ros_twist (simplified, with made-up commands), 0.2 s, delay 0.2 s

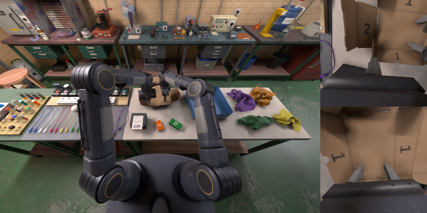R 633 -30 14, 0 0 -100, 98 18 0, 62. L 524 85 71, -1 0 -100, 19 -98 0, 0. Base. Head 0 54. Camera 43 0 690, 59 0 -81, 0 -100 0

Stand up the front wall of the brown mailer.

right_twist: {linear: {x: 0.000, y: 0.000, z: 0.000}, angular: {x: 0.00, y: 0.00, z: 0.00}}
right_gripper: {position: 0.063}
left_twist: {linear: {x: 0.072, y: 0.014, z: -0.020}, angular: {x: 0.00, y: 0.00, z: 0.00}}
left_gripper: {position: 0.000}
cmd_vel: {linear: {x: 0.000, y: 0.000}, angular: {z: 0.00}}
head: {pan: 0.00, tilt: 0.00}
